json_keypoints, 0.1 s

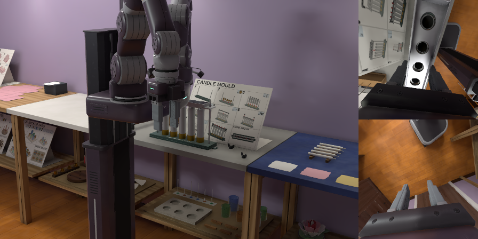R 299 -388 315, 0 0 -100, 42 91 0, 47. L 4 379 198, 0 -1 -100, -17 -99 1, 54. Base. Camera 823 -1442 649, -40 88 -26, 91 42 1
{"right": {"points": [299.1, -388.0, 435.2, 284.7, -417.8, 315.2, 312.7, -357.3, 315.3]}, "left": {"points": [4.2, 379.4, 318.0, -2.4, 342.2, 198.2, 10.2, 414.8, 197.7]}, "base": [0.0, 0.0, 0.000]}

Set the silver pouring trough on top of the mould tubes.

{"right": {"points": [299.3, -388.0, 435.2, 284.8, -417.8, 315.1, 312.8, -357.3, 315.3]}, "left": {"points": [4.9, 378.4, 309.5, -0.8, 346.2, 189.7, 10.0, 408.9, 189.2]}}
